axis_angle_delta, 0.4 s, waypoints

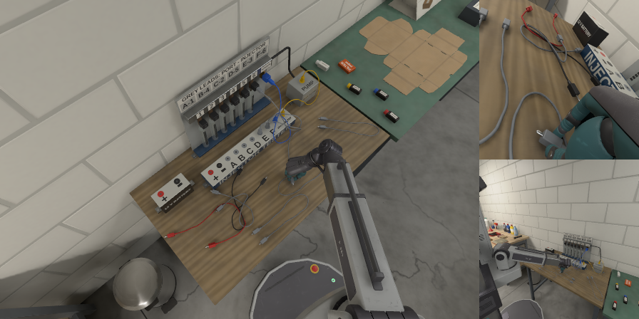R 558 -178 795, -6 4 -100, 44 90 1, 0, tips 16 39 122, 16 63 122, 6 34 82, -8 30 72, -17 32 64. Base. Camera 269 228 1949, 38 -20 -90, -50 -87 -2

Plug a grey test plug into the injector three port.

position: -0.5 -0.3 0.3; rotation: 0.00 0.00 -1.00 20.7; gripper: 0.0; thumb: 0.2 1.9 -0.8; index: 0.3 -1.8 -0.5; middle: 0.0 -0.2 -0.6; ring: 0.0 -0.2 -0.6; little: 0.0 -0.1 -0.5
base: 0.0 0.0 0.0
